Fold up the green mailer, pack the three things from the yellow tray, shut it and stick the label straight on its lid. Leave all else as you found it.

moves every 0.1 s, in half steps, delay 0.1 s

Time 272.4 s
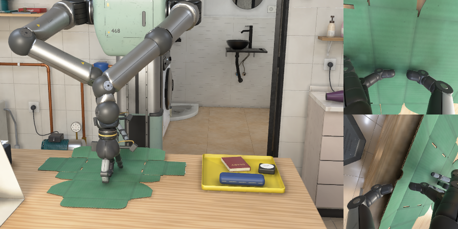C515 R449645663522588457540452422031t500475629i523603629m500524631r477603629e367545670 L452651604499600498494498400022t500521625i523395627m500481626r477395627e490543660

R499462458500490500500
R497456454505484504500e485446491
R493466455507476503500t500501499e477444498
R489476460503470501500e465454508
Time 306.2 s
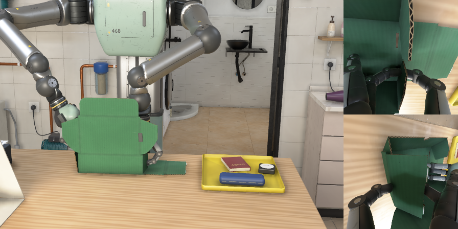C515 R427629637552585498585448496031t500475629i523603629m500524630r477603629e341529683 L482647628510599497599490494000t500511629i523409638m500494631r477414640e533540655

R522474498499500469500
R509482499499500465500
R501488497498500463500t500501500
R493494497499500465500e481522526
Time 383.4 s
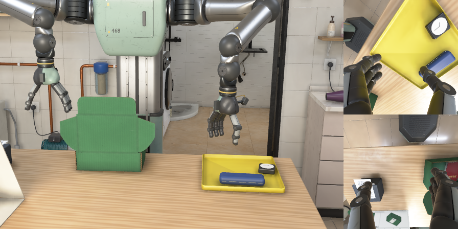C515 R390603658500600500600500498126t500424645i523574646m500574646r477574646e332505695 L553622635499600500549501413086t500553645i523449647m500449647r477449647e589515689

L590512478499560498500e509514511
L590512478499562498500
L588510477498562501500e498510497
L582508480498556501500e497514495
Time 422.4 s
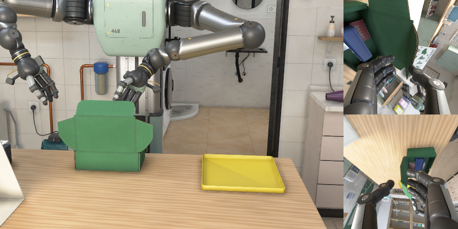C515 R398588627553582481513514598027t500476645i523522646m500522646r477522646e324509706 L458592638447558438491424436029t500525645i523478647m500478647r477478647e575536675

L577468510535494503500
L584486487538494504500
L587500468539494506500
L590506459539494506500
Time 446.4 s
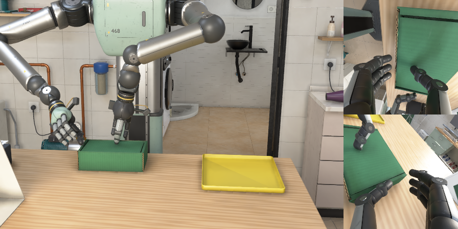C515 R418627638553553434452455425036t500472644i523527646m500527646r477527647e323549718 L454629654480597515497515401041t500531645i523472647m500472647r477472647e536531654

R489452505t500501501i500495500m500496500r500495500 L510442496502500499500t500496501i500505500m500505500r500505500
R465436505501500502500 L524428475496500493500t500491500r500509500e508440497
R438440507501500502500t500507499m500496500r500496500 L543436463489502486500t500489500i500505500m500505500r500505500e502436496
R423448509t500507499i500497500m500497500 L551442453486502483500t500494500i500505500m500505500r500505500
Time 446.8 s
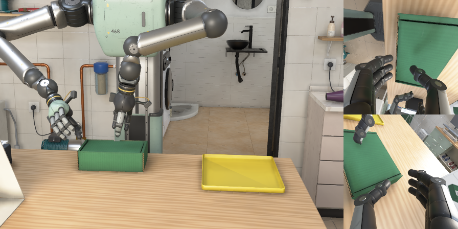C515 R414620638552555435452455424037t500469646i523524646m500524646r477523647e320543722 L457619651482597514498514401035t500528645i523475647m500475647r477476647e538524654

R418456510501498502500t500502499i500500501m500501500r500499500 L555448446485502481500t500495500i500505500m500505500r500504500
R421466510500496504500t500508498i500497499m500497499r500497499 L558452442485502481500t500497499i500501500m500501500r500502500e490430504
R423474514499492510500t500501500i500499500m500499500r500499500 L555456446486500483500t500493498i500503499m500503499r500504499e485418507
R432482520496486517500t500501500m500499500 L535470466491500489500t500498500i500501500m500501500r500501500
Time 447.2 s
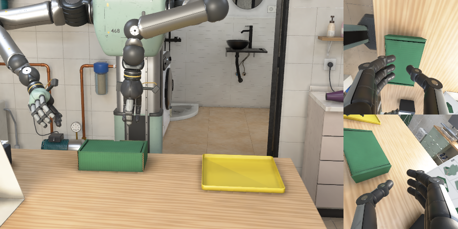C515 R397611640552556435454454424029t500475645i523522647m500522646r477521646e315531736 L468608640495600504497504400023t500521645i523480647m500480647r477481647e538510655

R437490524492480521500t500507498i500496499m500497499r500496499 Lt500495498i500503499m500503499r500502499
R442496525490478525500t500500501i500500501m500500501r500501500 Lt500502500i500501500m500501500r500500501
R443498527491476527500t500503500i500499500m500499500r500499500
R442500528491476527500t500498501i500502501m500501501r500502501 Lt500503501
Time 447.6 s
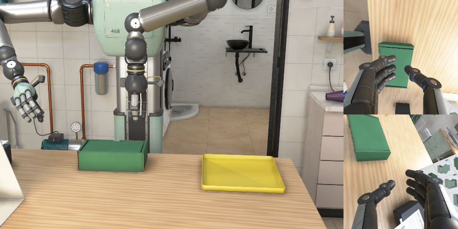C515 R382608645551561439472445421023t500479644i523519646m500520646r477519646e313524746 L473604635500600500497500400018t500517644i523482646m500482646r477483646e538504656

R439500527490478525500i500501500
R442500528490478525500
R443498529491476527500
R441498531491476527500
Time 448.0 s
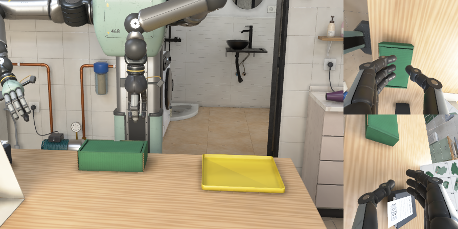C515 R369609650549566443498436423025t500478645i523520647m500521647r477520647e314519753 L473604635500600500497500400020t500520645i523482646m500482646r477482647e537504656

R442500528491478527500
R442500528491478527500e503492524
R442500528491478527500
R442498528488478526500
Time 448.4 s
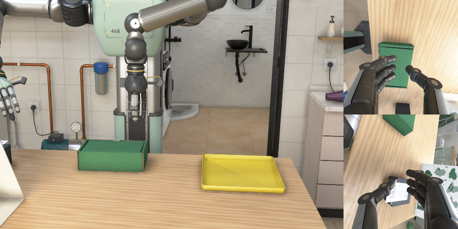C515 R355609656544572447524433430025t500478645i523521647m500521647r477520647e314516760 L473604635500600500497500400021t500520645i523482646m500482646r477482647e537504656

R446498527492478524500
R469498518495486515500 L504498502
hold
hold
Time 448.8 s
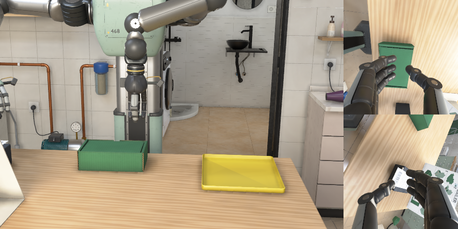C515 R344609661540576448545435439025t500478645i523521647m500521647r477520647e315513764 L473604635500600500497500400021t500520645i523482646m500482646r477482647e538504656

hold
hold
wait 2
R504498502
hold
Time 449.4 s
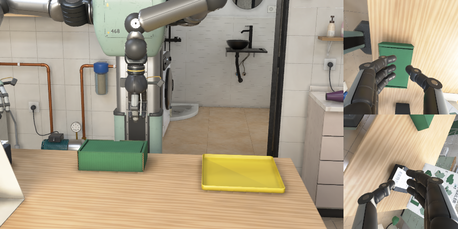C515 R344609661540576448545435439025t500478645i523521647m500521647r477520647e315513764 L473604635500600500497500400021t500520645i523482646m500482646r477482647e538504656

hold
hold
R503516501487506494500
R501532502475512487500
R497538507471514485500
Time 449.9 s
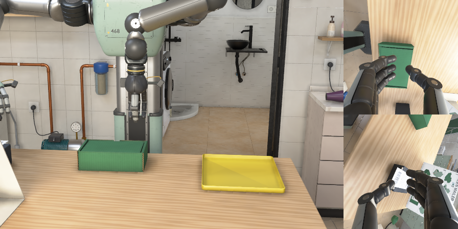C515 R344612661540571443541430442025t500478645i523521647m500521647r477521647e315513765 L473604635500600500497500400021t500520645i523482646m500482646r477482647e538504656

R497538507471516485500
R498538504471516485500
R499538503471514485500
R498538504470514486500
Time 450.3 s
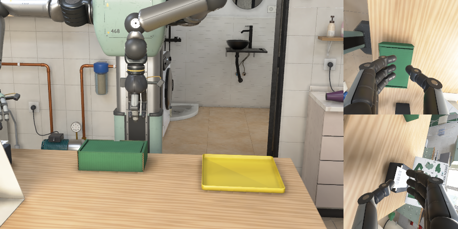C515 R343620661540553425526415454025t500478645i523521647m500521647r477521647e315517761 L473604635500600500497500400021t500520645i523482646m500482646r477482647e538504656

R497538502470516486500
R500534496470514486500
R504532488473510487500
R508528476474506488500e521592437
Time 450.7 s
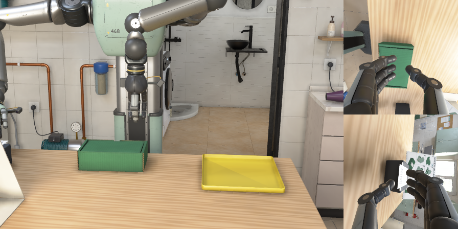C515 R343628660537531413513405472025t500478645i523521647m500521647r477521647e314530747 L473604635500600500497500400021t500520645i523482646m500482646r477482647e538504656

R511520465477504491500e525584461
R510514467e518554479
R508504469494502499500
R506498472
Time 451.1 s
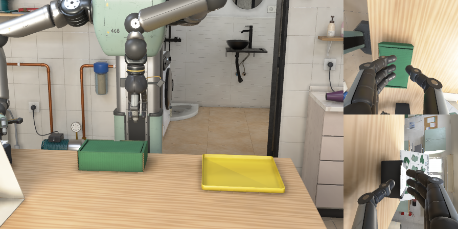C515 R344632653537518409507402483025t500478645i523521647m500521647r477521647e318546737 L473604635500600500497500400021t500520645i523482646m500482646r477482647e538503656

R505498475
R504498483
hold
hold
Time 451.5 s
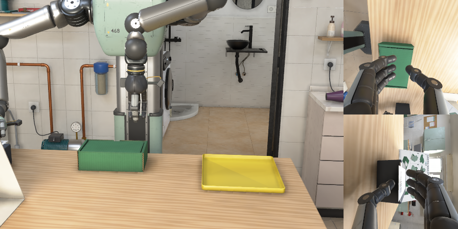C515 R345632648536517408507402484025t500478645i523521647m500521647r477521647e319548735 L473604635500600500497500400021t500520645i523482646m500482646r477482647e538503656

hold
Rt500510499m500492498
Rt500511499m500491497
Rt500511498m500491497
Rt500511498m500492498
Rt500511497m500493498
